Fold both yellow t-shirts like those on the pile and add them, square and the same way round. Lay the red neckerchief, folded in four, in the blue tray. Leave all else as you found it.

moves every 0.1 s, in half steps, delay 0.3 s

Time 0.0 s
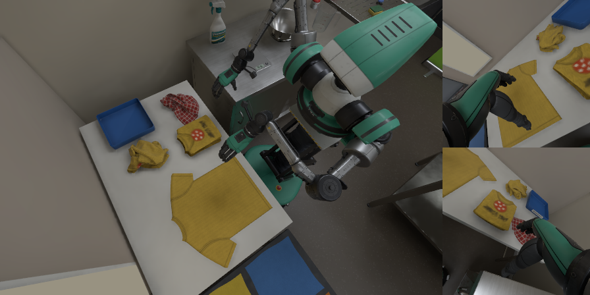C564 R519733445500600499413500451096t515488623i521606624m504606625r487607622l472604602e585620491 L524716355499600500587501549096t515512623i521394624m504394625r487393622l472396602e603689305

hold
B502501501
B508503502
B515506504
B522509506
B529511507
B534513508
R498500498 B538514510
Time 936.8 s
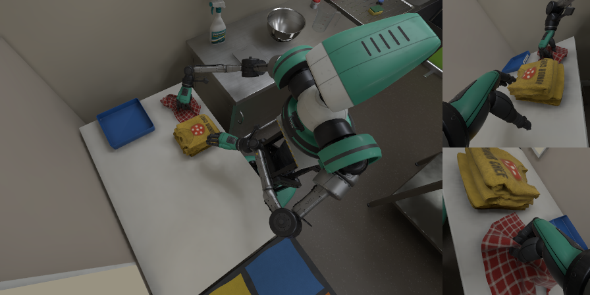C564 R466774446501600497471497404000t515535625i522548625m504548626r488547622l472590609e551711471 L511743376467592520586538468096t515512623i521396625m504393625r487393621l472395602e567696275

Rt503527489i498486494m501493496l500499500
Rm501493496
Rl500499500
Rt504527489l500498500
hold
Rl500498500
hold
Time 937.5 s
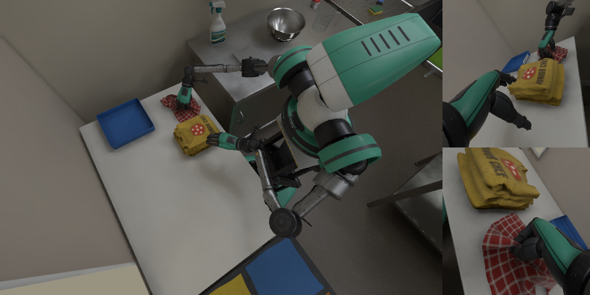C564 R466774446501600497471497404000t514536625i519548625m504547626r488547622l472585609e551711471 L511743377467592520586538468096t515512623i521396625m504393625r487393621l472395602e567696275

Rl500498500
hold
hold
Rl500499500
hold
Rl500499500
Rl500499500
Rl500499500
Rl500499500
Rl500499500
Rl500499500
Rl500499500
Rl500499500
Rl500499500
Rl500499500
Rl500499500
Rl500498500
hold
hold
Rl500498500
hold
hold
Rl501498500
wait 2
Rl500499500
hold
Rl500499500
Rl500499500
hold
Rl500499500
hold
Rl500499500
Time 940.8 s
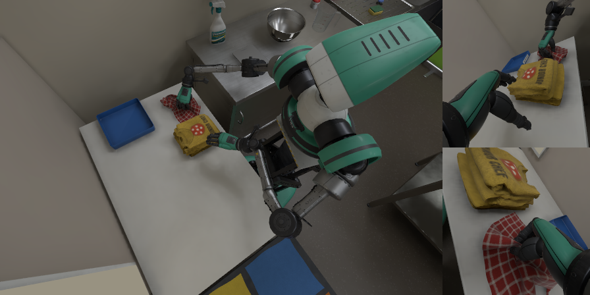C564 R466774446501600497471497404000t514536625i519548625m504547626r488547622l472573609e551711471 L511743377467592520586538468096t515512623i521396625m504393625r487393621l472395602e567696275

Rl500499500
Rl500499500
Rl500499500
Rl500499500
Rl500499500
Rl500499500
Rl500499500
Rl500499500
Rl500499500
Rl500499500
Rl500499500
Rl500499500
Rl500499500
Rl500499500
Rl501499500
Rl501498500
hold
Rl500499500
Rl500499500
hold
hold
Rl500499500
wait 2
Rl500499500
hold
Rl500499500
Rl500499500
hold
Rl500499500
Rl500499500
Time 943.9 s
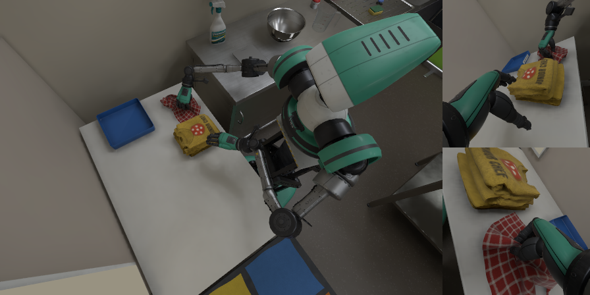C564 R466774446501600497471497404000t514536625i519548625m504547626r488547622l472564609e551711471 L511743377467592520586538468096t515512623i521396625m504393625r487393621l472395602e567696275

Rl500499500
Rl500499500
Rl500499500
Rl500499500
Rl500499500
Rl500499500
Rl501498500
hold
hold
Rl500499500
hold
Rl500499500
Rl500499500
Rl500499500
Rl500499500
Rl500498500
hold
hold
Rl501498500
hold
hold
Rl500499499
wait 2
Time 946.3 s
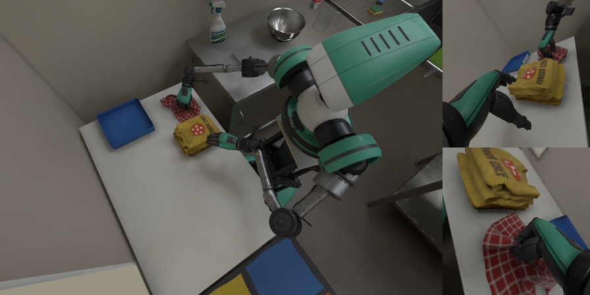C564 R466774446501600497471497404000t514536625i519548625m504547626r488547622l473557609e551711471 L511743377467592520586538468096t515512623i521396625m504393625r487393621l472395602e567696275

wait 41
R498488500498500500500
R496474502
R494456504496502500500
R492446506496502500500
R492442506496502500500
R492440504494502502500
R492440502492502502500
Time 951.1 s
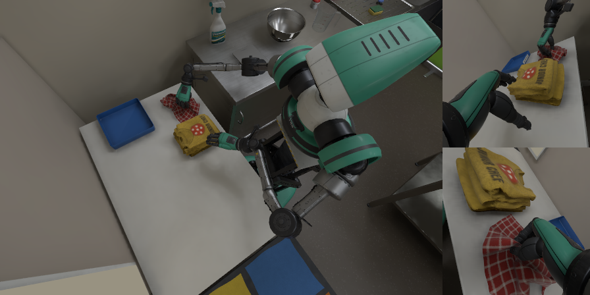C564 R465768447501600495471495405000t514536625i519548625m504547626r488547622l473556608e550709472 L511743377467592520586538468096t515512623i521396625m504393625r487393621l472395602e567696275

R492442504492504502500
R492440504492506502500
R494442502490506502500
R494442502490506504500
R494442502490506504500
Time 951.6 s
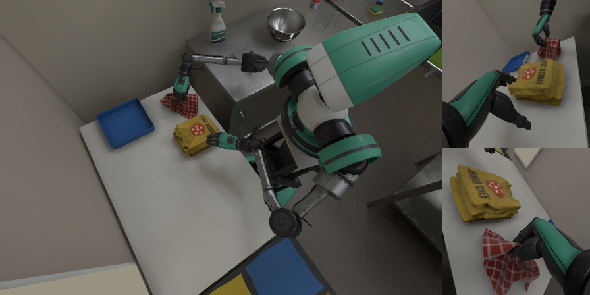C564 R463754448499599490469490406000t514536625i519548625m504547626r488547622l473556608e550707475 L511743376467592520586538468096t515512623i521396625m504393625r487393621l472395602e567696275

R494440502490506502500
R492440502490506502500
R494442500490506504500e500484512
R494442498490506504500
R496440496490506504500
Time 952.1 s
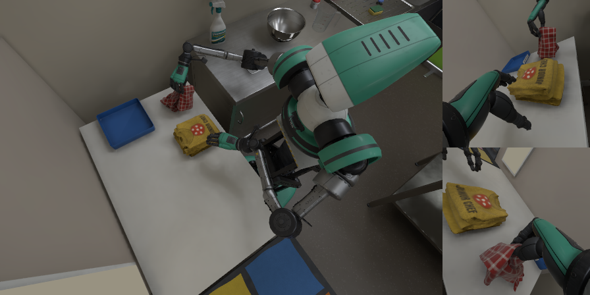C564 R461736448495598480463480409000t514536625i519548625m504547626r488547622l473556608e550703477 L511743377467592520586538467096t515512623i521396625m504393625r487393621l472395602e567696275

R498440496490508504500
R498442496492508506500
R498444494490508506500
R500442492490508504500
R500440492490508504500
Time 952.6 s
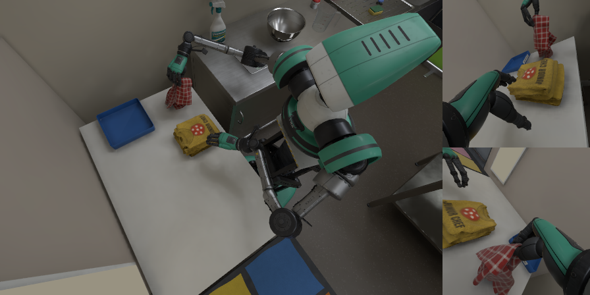C564 R459721448489596473458471414000t514536625i518548625m504547626r488547622l473556608e551701480 L511743376467592520586538468096t515512623i521396625m504393625r487393621l472395602e567696275

R500440492490508506500
R500442490490508506500
R500442490490508504500
R500442490490508504500
R500442490490508506500
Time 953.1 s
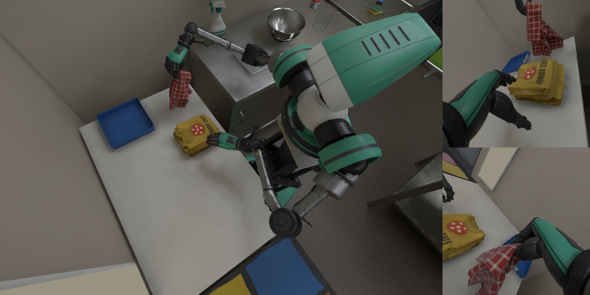C564 R458707446483593466454462420000t514536625i518548625m504547626r488547622l473556608e551700481 L511743377467592520586538467096t515512623i521396625m504393625r487393621l472395602e567696275

R502442490490508506500
R502442490488508506500
R502442488488508508500
R502444488490508508500
R504442488490508508500
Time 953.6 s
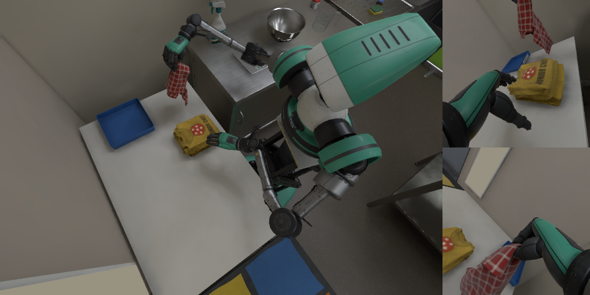C564 R457690443475588459450452428000t514536625i518548625m504547626r488547622l473556608e551699481 L511743377467592520586538467096t515512623i521396625m504393625r487393621l472395602e567696275

R504442486490508508500
R503444484490508508500e500494504
R503444484490510508500
R506444486490510508500
R506450486490508506500
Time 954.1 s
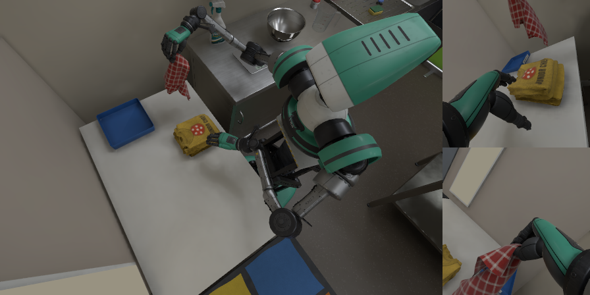C564 R457674440465582454449442437000t514536625i518548625m504547625r488547622l473556608e550697481 L511743377467592520586538468096t515512623i521396625m504393625r487393621l472395602e567696275

R504456486492506506500
R502468490494504504500
R502478492496504504500
R502488496
hold
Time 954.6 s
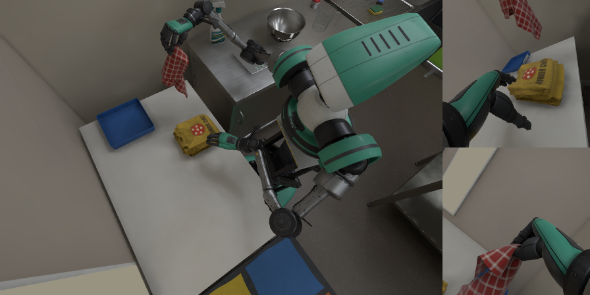C564 R458662436458576451448435445000t514536625i518548625m504547625r488547622l473556608e550696482 L511742377467592520586538468096t515512623i521396625m504393625r487393621l472395602e567696275

hold
hold
hold
hold
hold
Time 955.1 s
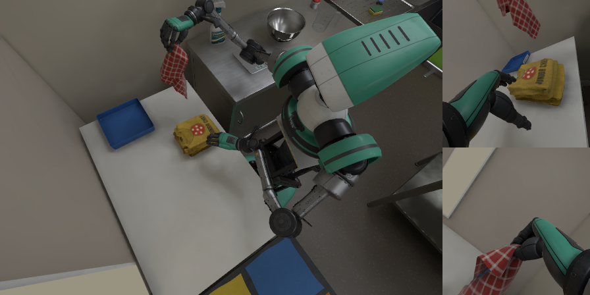C564 R458659436455575451448433447000t514536625i518548625m504547625r488547622l473556608e550696482 L511743377467592520586538468096t515512623i521396625m504393625r487393621l472395602e567696275

hold
hold
hold
hold
hold
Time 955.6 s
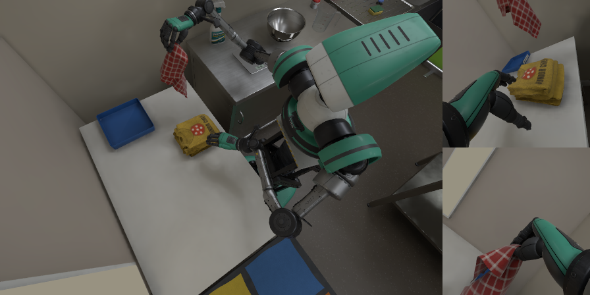C564 R458659436455575450448433447000t514536625i518548625m504547625r488547622l473556608e550696482 L511743377467592520586538468096t515512623i521396625m504393625r487393621l472395602e567696275

hold
hold
hold
hold
hold
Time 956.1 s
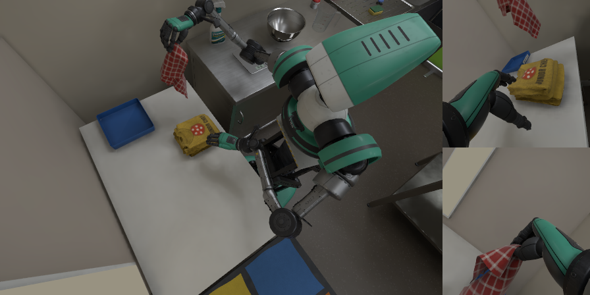C564 R458659436455575450448433447000t514536625i518548625m504547625r488547622l473556608e550696482 L511743377467592520586538468096t515512623i521396625m504393625r487393621l472395602e567696275

hold
hold
hold
hold
hold
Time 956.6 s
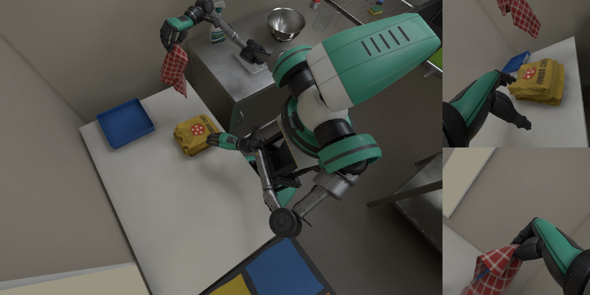C564 R458659436455575450448433447000t514536625i518548625m504547625r488547622l473556608e550696482 L511743377467592520586538468096t515512623i521396625m504393625r487393621l472395602e567696275

hold
hold
hold
hold
hold
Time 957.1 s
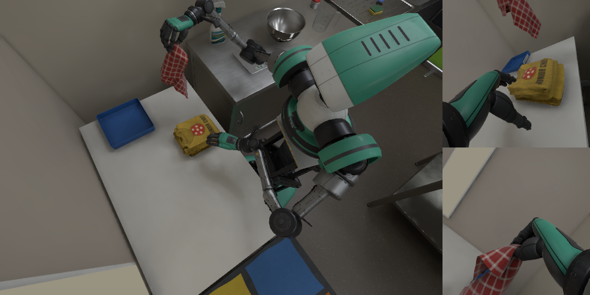C564 R458659436455575450448433447000t514536625i518548625m504547625r488547622l473556608e550696482 L511743377467592520586538468096t515512623i521396625m504393625r487393621l472395602e567696275

hold
hold
hold
hold
hold
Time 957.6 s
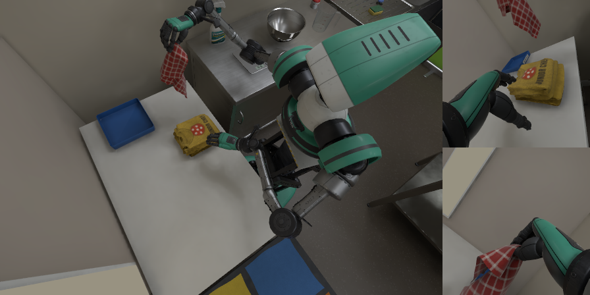C564 R458659436455575450448433447000t514536625i518548625m504547625r488547622l473556608e550696482 L511743377467592520586538468096t515512623i521396625m504393625r487393621l472395602e567696275

hold
hold
hold
hold
hold
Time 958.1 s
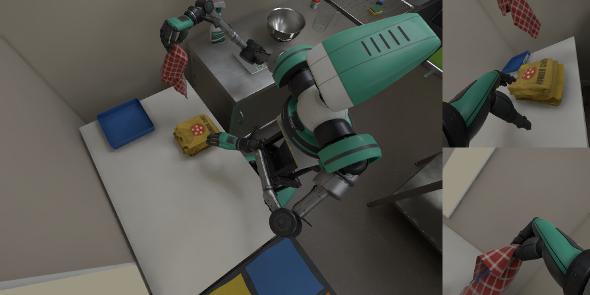C564 R458659436455575450448433447000t514536625i518548625m504547625r488547622l473556608e550696482 L511743377467592520586538468096t515512623i521396625m504393625r487393621l472395602e567696275

hold
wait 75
B495500509
B486499524
B476497542
B469495555
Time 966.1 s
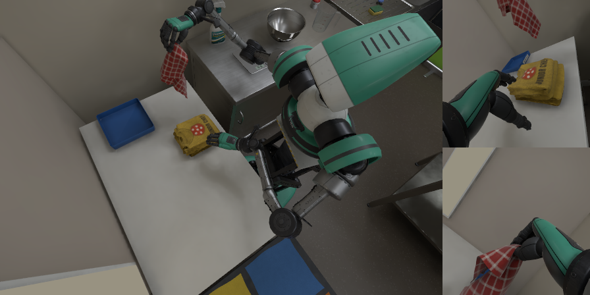C564 R458659435455575450448433447000t514536625i518548625m504547625r488547622l473556608e550696482 L511743376467592520586538468096t515512623i521396625m504393625r487393621l472395602e567696275

B464495562
B463495563
B466495559
B473496549
B482498532
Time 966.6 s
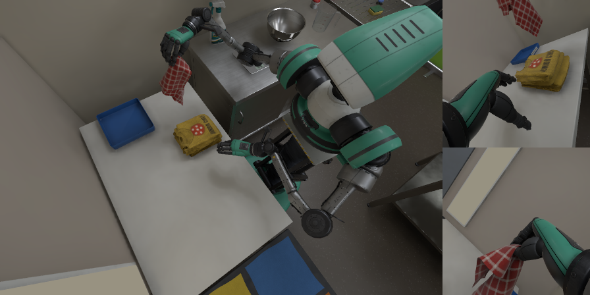C564 R464659412466574442460433437000t514536625i518548625m504547625r488547622l473556608e544696475 L528742365463592513591539485096t515512623i521396625m504393625r487393621l472395602e603696276

B492499514
hold
hold
hold
hold
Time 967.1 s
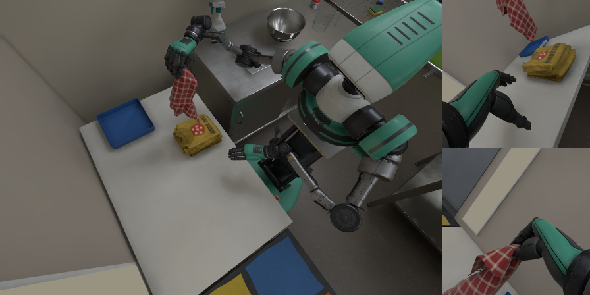C564 R469659401472574439466433434000t514536625i518548625m504547625r488547622l473556608e542696472 L537742361462592509592539495096t515512623i521396625m504393625r487393621l472395602e620696280

hold
hold
hold
hold
hold
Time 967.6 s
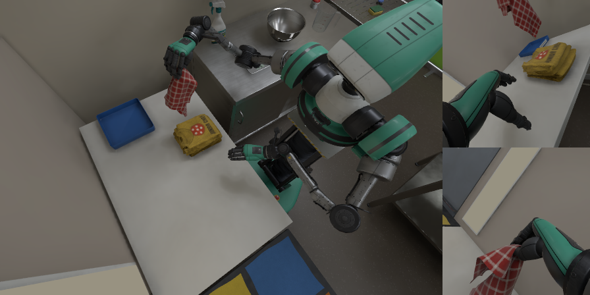C564 R468659401472574439466433434000t514536625i518548625m504547625r488547622l473556608e542696472 L537742360462592509592539495096t515512623i521396625m504393625r487393621l472395602e620696280

hold
hold
hold
hold
hold
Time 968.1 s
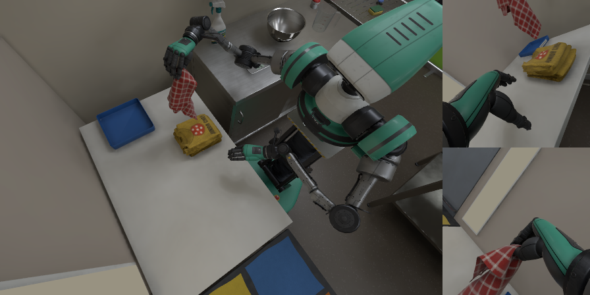C564 R468659401472575439466433434000t514536625i518548625m504547625r488547622l473556608e542696472 L537742360462592509592538495096t515512623i521396625m504393625r487393621l472395602e620696280

hold
hold
hold
hold
hold
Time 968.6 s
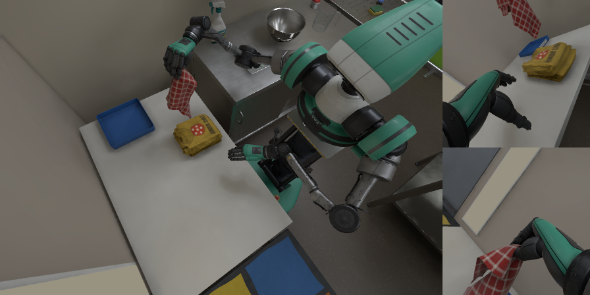C564 R468659401472575439466433434000t514536625i518548625m504547625r488547622l473556608e542696472 L537743360462592509592538495096t515512623i521396625m504393625r487393621l472395602e620696280

hold
hold
hold
hold
hold
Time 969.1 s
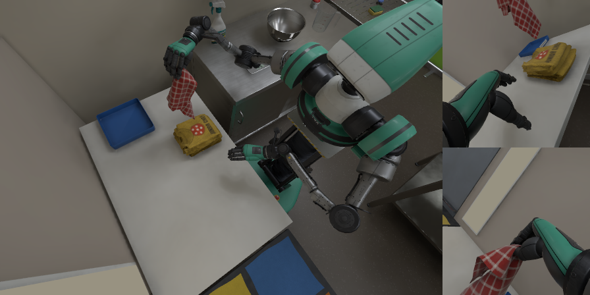C564 R468659401472575439466433434000t514536625i518548625m504547625r488547622l473556608e542696472 L537743360462592509592538495096t515512623i521396625m504393625r487393621l472395602e620696280

hold
hold
hold
hold
hold
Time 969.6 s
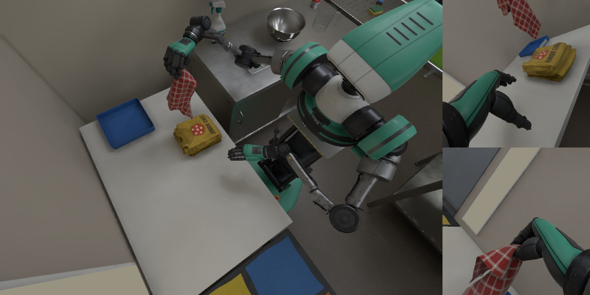C564 R468659401472575439466433434000t514536625i518548625m504547625r488547622l473556608e542696472 L537743360462592509592538495096t515512623i521396625m504393625r487393621l472395602e620696280

hold
hold
hold
hold
hold
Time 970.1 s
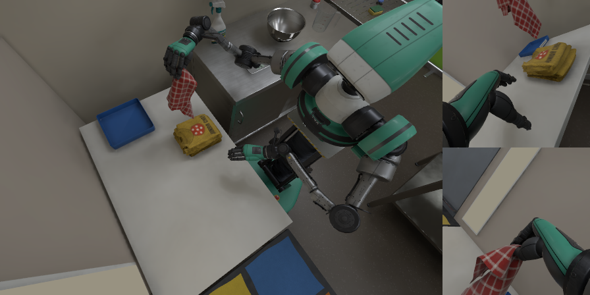C564 R468659401472575439466433434000t514536625i518548625m504547625r488547622l473556608e542696472 L537743360462592509592538495096t515512623i521396625m504393625r487393621l472395602e620696280

hold
hold
hold
hold
hold
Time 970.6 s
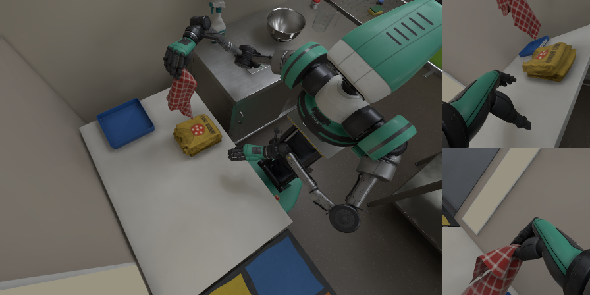C564 R468659401472575439466433434000t514536625i518548625m504547625r488547622l473556608e542696472 L537743360462592509592538495096t515512623i521396625m504393625r487393621l472395602e620696280

hold
hold
hold
hold
hold
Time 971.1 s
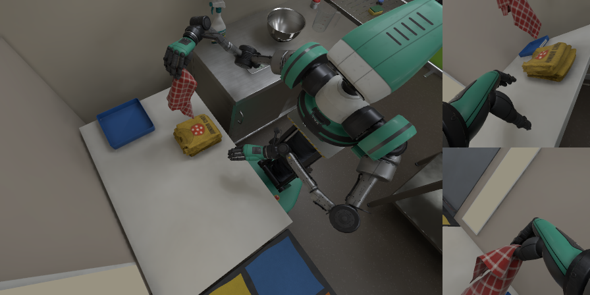C564 R468659401472575439466433434000t514536625i518548625m504547625r488547622l473556608e542696472 L537743360462592509592538495096t515512623i521396625m504393625r487393621l472395602e620696280

R502498498 L500500498t500491501i500504500m500505500r500505500l500503502
R504498494 L502498494502498500500t500485501i500510500m500510500r500511500l500507504
R506498488500498500500 L504496490506498500500t500492501i500510500m500512500r500512500l500509505
R509496484500496500500 L504496486508498500500t500494500i500507499m500510500r500505500l501508504
R513494478500496500500 L503494480510496498500i500501499m500505500r500505500l500503502
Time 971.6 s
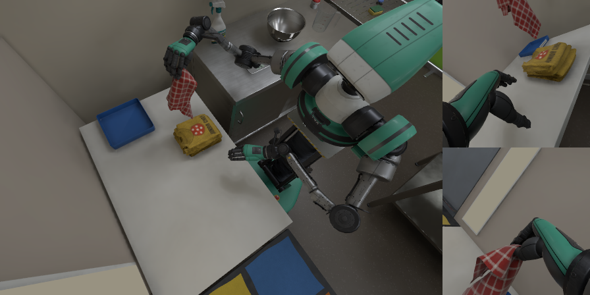C564 R468659400472575439466433434000t514536625i518548625m504547625r488547622l473556608e542696472 L537743360462592509592538495093t515506624i521400626m504397625r488396622l472397603e620696280

R517494473500494500500 L505492476512494498500t500495500m500501500r500504500l500503501
R519494467500494500500 L507490472514492498500t500499500i500501500m500501500
R521492461500492500500 L509490466516492497500i500501500
R525490455500490500500 L509490460520492497500
R526490451498490500500 L511488456522490497500
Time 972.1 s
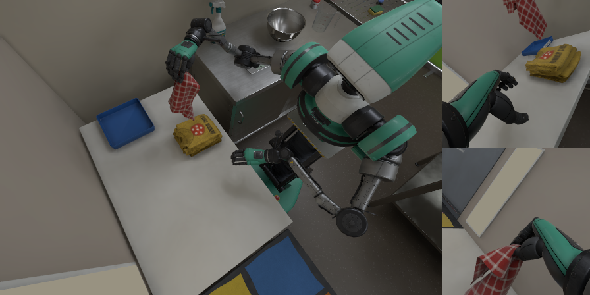C564 R471658395475575438469434432000t514536625i518548625m504547625r488547622l473556608e541695471 L538741355463591516593537502074t515497624i521408625m504408625r488408621l472407608e625696277

R528490447498490500500 L510488454524488497500e549484478
R530490447500490500500 L510488454526488497500e549482480
R530490447500490500500 L508486454526488497500
R530492447500488500500 L508488454526488497500
R528492449500488500500 L509488456526488497500
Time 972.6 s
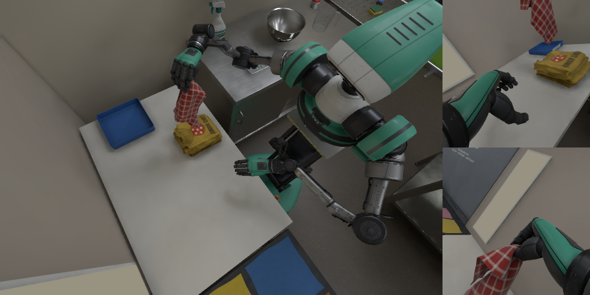C564 R478655382480574436475433430000t514536625i518548625m504547625r488547622l473556608e538694468 L541738345463588530593533517073t515497624i521409625m504409625r488409621l472408608e637693272

R528492449498488500500 L509490456524488495500
R528494451498490500500 L509490458524488497500
R526494451500490500500 L507490458524488499500
R526496453500490500500 L509490460524488503500
R526496453498490500500 L509492460522486507500
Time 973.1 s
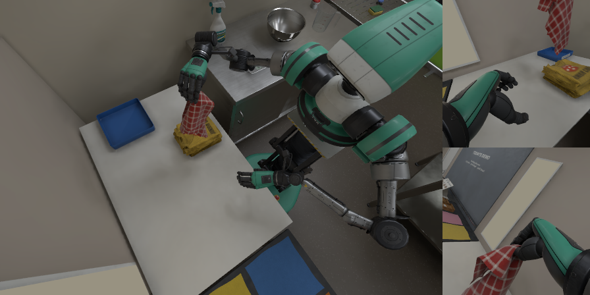C564 R487653366487574434483433428000t514536625i518548625m504547625r488547622l473556608e533693460 L543734333461579547590524536073t515497624i521409625m504409625r488409621l472408608e652689268

R526496453498492500500 L509492462522484511500
R526496453500492500500 L507492464522484511500
R525496455500492500500 L507492464522484509500
R525496455500492500500 L507492464522484509500
R525496455498492500500 L507492464522484509500
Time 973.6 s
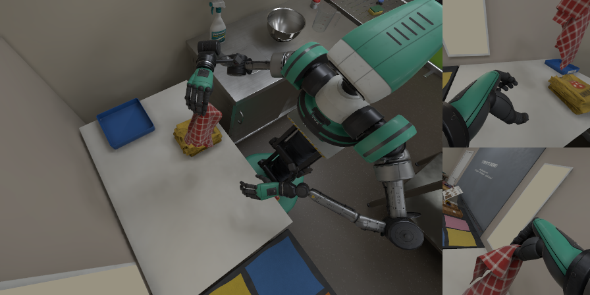C564 R495652354493574434489433426000t514536625i518548625m504547625r488547622l473556608e530692452 L545731322449565557583521551073t515497624i521409625m504409625r488409621l472408608e664690269

R525496455498490500500 L507494466520486511500e530510511
R525498457500490500500 L507494466520486511500
R525498457500492500500 L505494468522484509500
R523498459500492500500 L505492470522484509500
R523496459500492500500 L505492472522484511500e531536527
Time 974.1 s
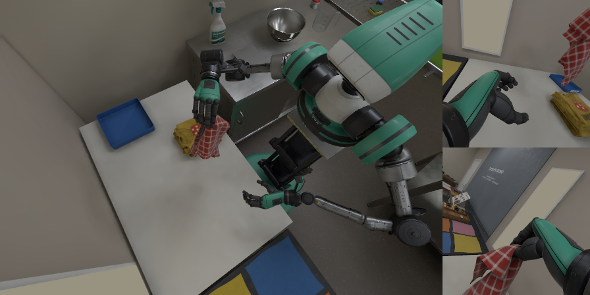C564 R502651342499574433496433426000t514536625i518548625m504547625r488547622l473556608e527692443 L546729313436548560574517566073t515497624i521409625m504409625r488409621l472408608e673692272

R521498461500492500500 L503494472522486509500e531544533
R521498463498492500500 L503496474520486509500e527544537
R519498467498494500500 L503494476518486509500e523542537
R515498473500494500500 L503496480516488507500e521540537
R513500478500494500500 L501498484512490506500e515536532
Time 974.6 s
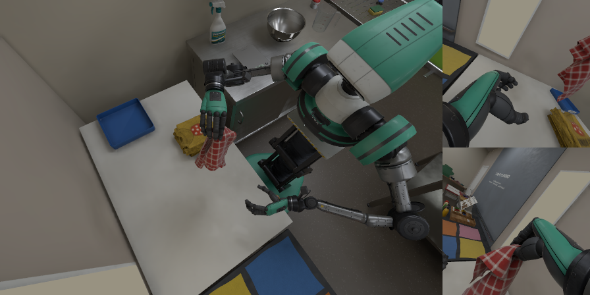C564 R508651331504574433501433426000t514536625i518548625m504547625r488547622l473556608e525691435 L547727305425530558563508577073t515497624i521409625m504409625r488409621l472408608e680701279

R511498482 L500496486510492506500e511528528
R509500484500498500500 L500498490510494504500e509524524
R508498488500496500500 L502498492508494504500e507520522
R504500492 Le505516516
R502498496 L500498498502498502500
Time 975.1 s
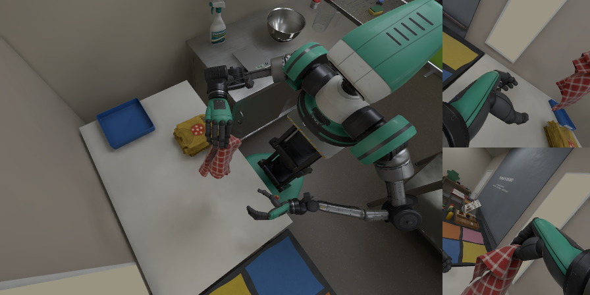C564 R512651325506574433504433426000t514536625i518548625m504547625r488547622l473556608e525691431 L547726301419520555556502583073t515497624i521409625m504409625r488409621l472408608e683708285

hold
hold
hold
hold
hold
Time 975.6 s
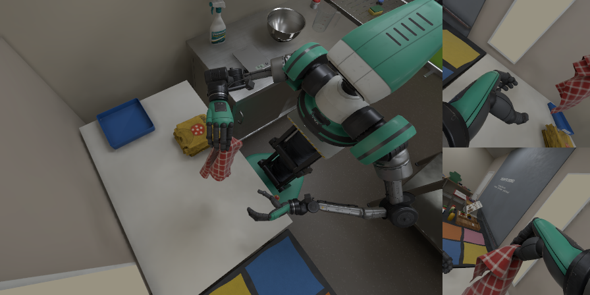C564 R512650323507574433505433426000t514536625i518548625m504547625r488547622l473556608e525690429 L547725300417517553554501584073t515497624i521409625m504409625r488409621l472408608e684711289

hold
hold
hold
hold
R502500500
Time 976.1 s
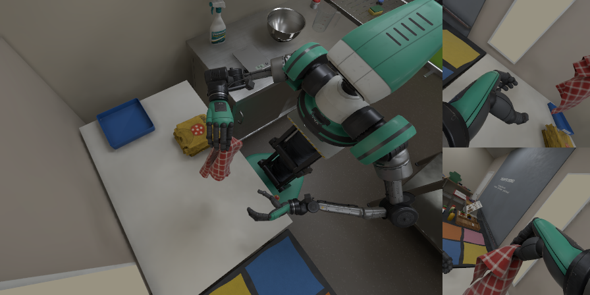C564 R512650324507574433505433426000t514536625i518548625m504547625r488547622l473556608e525690429 L547725300417517553554501584073t515497624i521409625m504409625r488409621l472408608e684711289

hold
hold
hold
hold
hold
L498498502t500498500i500503500m500502500r500502500l500504501
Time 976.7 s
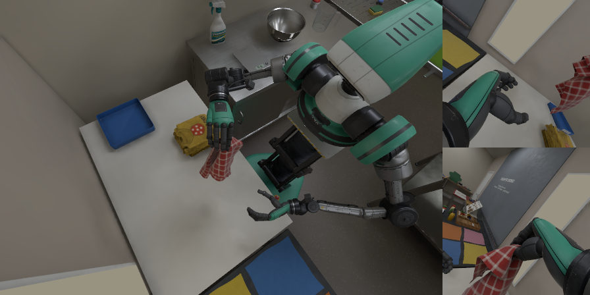C564 R513651323507574433505433426000t514536625i518548625m504547625r488547622l473556608e525691429 L547725300417517553554501584073t515497624i521409625m504409625r488409621l472408608e684711289

L496498504502500502500t500492500i500508500m500507500r500508500l500509501
L490496508504502502500t500488500i500512500m500512500r500512500e492512508
L486496514506504502500t500495500i500503500m500501500r500506500l500503500e488514506
L481492521510506504500t500486499i500507500m500503500r500505500l500503500e482516507
L477494525512508504500t500498500i500503500m500504500e478520507
L473490527512508506500t500493500i500506500m500505500e472518505
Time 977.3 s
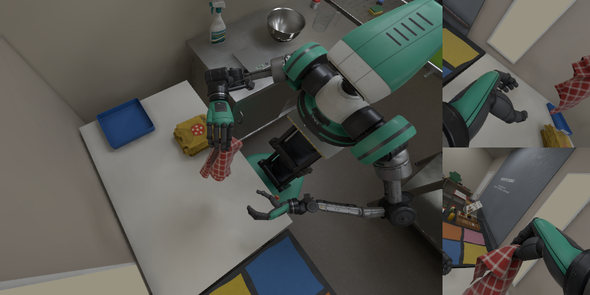C564 R513651323507574433505433426000t514536625i518548625m504547625r488547622l473556608e525691429 L546725300417515554555500584058t515490624i521417625m504416625r488416622l472416609e684712290

L471492531512508506500t500503500i500499500m500503500
L469490531514508506500i500499500
L469494531514508506500
L469494531514508506500
L469494531512508506500
